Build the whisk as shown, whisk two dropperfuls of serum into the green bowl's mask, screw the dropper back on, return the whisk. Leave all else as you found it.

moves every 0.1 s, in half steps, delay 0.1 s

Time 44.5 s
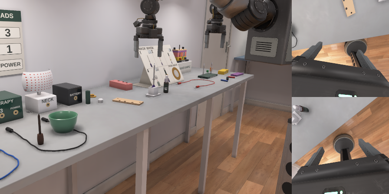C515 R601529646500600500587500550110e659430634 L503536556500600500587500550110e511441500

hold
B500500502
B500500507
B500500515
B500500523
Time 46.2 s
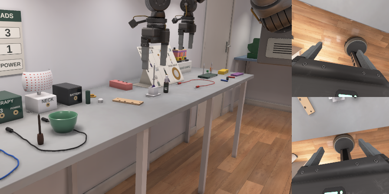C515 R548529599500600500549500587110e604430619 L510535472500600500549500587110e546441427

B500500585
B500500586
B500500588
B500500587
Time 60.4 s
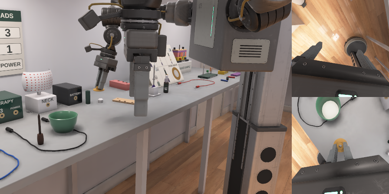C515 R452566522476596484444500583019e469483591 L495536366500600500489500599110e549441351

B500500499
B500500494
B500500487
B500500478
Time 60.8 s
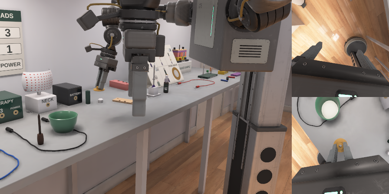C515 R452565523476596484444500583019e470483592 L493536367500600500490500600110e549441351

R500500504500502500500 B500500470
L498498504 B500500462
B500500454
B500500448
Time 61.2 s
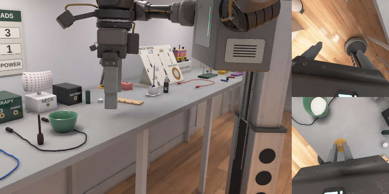C515 R455565535474596487453500588019e478483601 L481536376500600500500500600110e537441355

B500500441
R502500502 L500500502 B500500436
B500500431
B500500425
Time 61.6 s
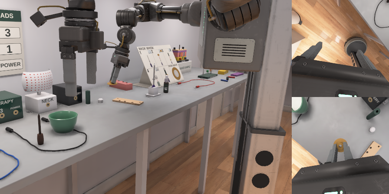C515 R466565561472596492472500596019e503483621 L459536399500600500520500598110e506441369

L500498502 B500500422
B500500419
R502500502 B500500417
B500500415
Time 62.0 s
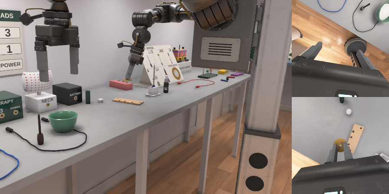C515 R481566583471596498492500600019e526483634 L441536427500600500539500592110e485440384

B500500414
B500500414
B500500415
L500500500 B500500416
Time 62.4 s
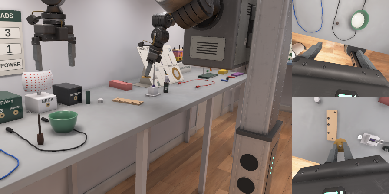C515 R509566608471596506520500598019e570483645 L427536469500600500563500577110e455440420

B500500418
R500498500 B500500422
B500500426
B500500431
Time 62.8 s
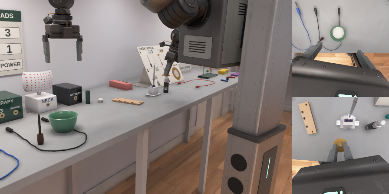C515 R537565622474596513542500591019e605483644 L425536506500600500580500561110e440440452

B500500438
B500500443
L500500498 B500500449
R498500498 B500500456
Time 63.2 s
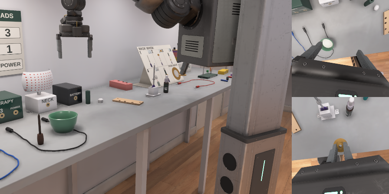C515 R557565628476596516556500583019e624483639 L428536531500600500588500548110e435440471

L500500496 B500500462
B500500471
B500500479
B500500488
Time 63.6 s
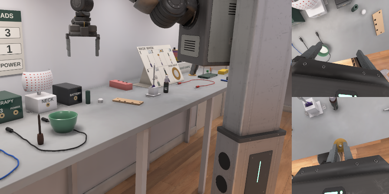C515 R570566630478596519564500577019e640483634 L432536546500600500592500538110e433441488

R498500500 L498500496
hold
hold
hold
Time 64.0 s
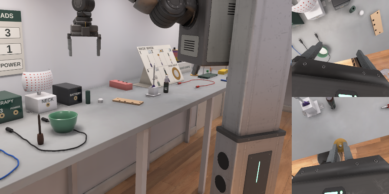C515 R572566630478596519565500576019e643483632 L433536548500600500593500537110e433441491

hold
R500498500 L502500500502500500460
R490490502 L506506500508494498460
R474480504 L512512500516488496460
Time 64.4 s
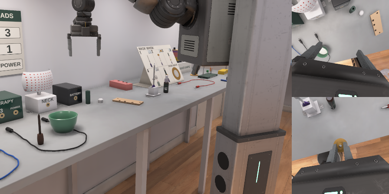C515 R571565631478596519565500576019e642483633 L433536548500600502592499539110e432442489

R454464505500498500500e458462499 L518524502528480492500
R436452509e442442495 L520536504540474491500
R430446511500496500500e436446491 L506546510546476499500
R428448509e442460491 L492550516546482509460
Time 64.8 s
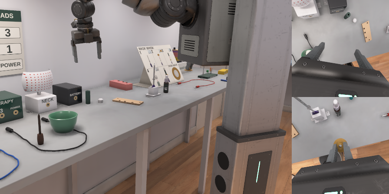C515 R561557632478596519564500577019e635476632 L437542548503597524586485550089e428453476

R424450513500496500500 L478552526542486523471
R412452519 L459558541539494544500
R410460519500498502500 L445560541531496554500e506630480
R428474513502498502500 L454548533517496540500e506616498
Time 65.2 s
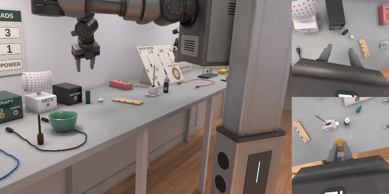C515 R542546636477596518562500578019e616467628 L429555556476582553585491552052e426491461

R450486507 L472532526506496522500e508608516
R464492504500498500500 L484522526502498514500e508582526
R468494506 L488524524500496512500e506562526
R468494506500498502500 L486524526500496512500e506550526
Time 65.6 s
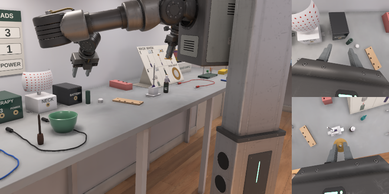C515 R532544637477596518561500579019e607466626 L424561561465576555584500554052e427509465

R466494506 L486526526500496510500e506550524
R450494509 L490528530496494504500
R430496511500498500500 L501532540490492492500e501546580
R428500513 L509532550484490484500e493528600
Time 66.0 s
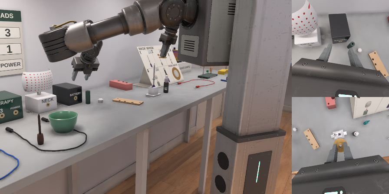C515 R522543639476596517560500580019e598467622 L423567568462577551582503557052e429520476

R444502511502498500500 L509534554482490482500e495510608
R470500506 L513530554482490482500e493484604
R492498502 L519528550480488480500e489458602
L519522546478486480500e491448600
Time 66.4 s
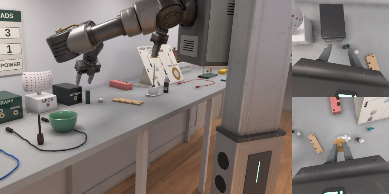C515 R513543640476596518559500580019e590467618 L424574578469587539579501562052e428520492

L514518538482490482500e499458584
L510514530486492488500e503472560
L504510516492496492500e504486536
hold
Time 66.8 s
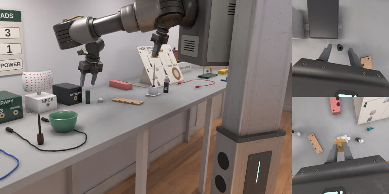C515 R514543640476595518559500580019e590467618 L427577586477594525574500567052e427511511

L502500498
hold
hold
hold
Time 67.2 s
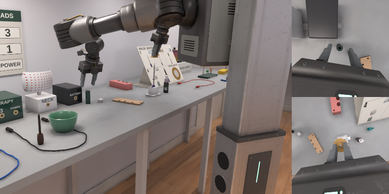C515 R514543640476595518559500580019e590467618 L427577586477594525574500567052e427511511

hold
hold
hold
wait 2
R502500500 L502500500
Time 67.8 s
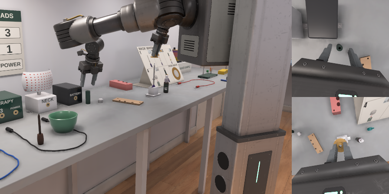C515 R514543640476595518559500580019e590467618 L427577586477594526574500567052e427511511

hold
hold
hold
R502514500498500500500 L502514500e500496502
R504528500 L502532500e500496502
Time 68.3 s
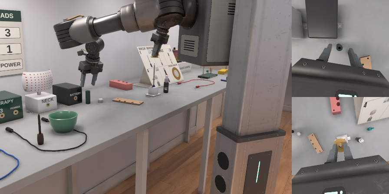C515 R514543640476595518559500580019e590467618 L427578586477594525574500567052e427511511

R504534500 L500544502e500500500
R502528500 L500548502500500500487e500504498
R502524500 L500542500e502508500
R502520500 L502530498500500500460e502510498
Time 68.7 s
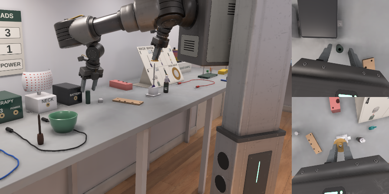C515 R515549640476596517559500580019e590471619 L427586586477594525574500567052e427511511

R500518500 L502514498500500500460
R500516500500500502500
R500510500
R500504500 L500504500500500500500
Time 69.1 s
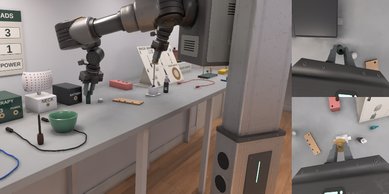C515 R515553640476595517559501580019e590474619 L428590586477594525574500567023e428513511

hold
hold
R500500500
R500502500
R500514502
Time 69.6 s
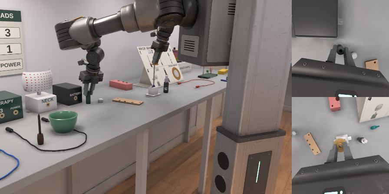C515 R515553640475595517559501580019e591474620 L428590586477594525574500567023e428513511

R500530502
R500546500
R500558500
R498564500
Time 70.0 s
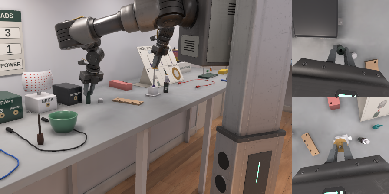C515 R515561640476595517559501580019e590478620 L428590586477594525574500567023e428513511

R498560500e494534498
R498548500
R500534500
R502524500
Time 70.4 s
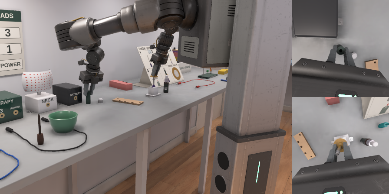C515 R515573640475595517559501580019e589487620 L428590586477594525574500567023e427513511

R500518500500500500533
hold
hold
R500502502
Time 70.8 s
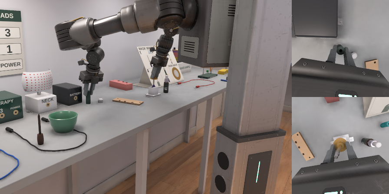C515 R515575640475595517559501580040e589488619 L428590586477594525574500567023e427513511

hold
hold
hold
hold
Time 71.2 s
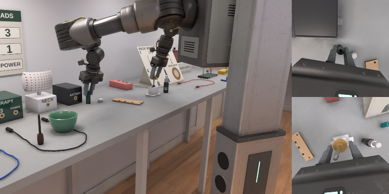C515 R515575640475595517559501580052e589488619 L428590586477594525574500567023e427513511

hold
hold
hold
R498500500
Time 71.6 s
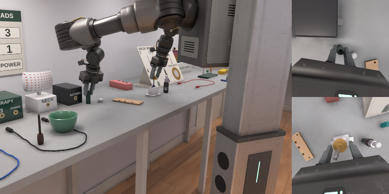C515 R515575640475595517559501580052e589488619 L428590586477594525574500567023e427513511

hold
hold
hold
R508486496 L502484500
R516468488 L504460502e494472506
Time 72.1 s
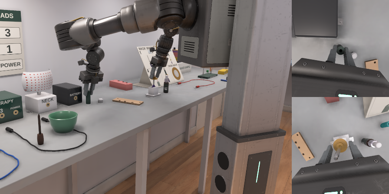C515 R515575640476595517559501580052e589488620 L428590586477594525574500567023e427513511

R528448480 L514430510500506500500e490444514
R540442475500498502500 L528410516498512500500e492424528
R552460485504490512500 L544396525496520500500e496410538
R562496497506482524500 L558388535496526498500e505398548
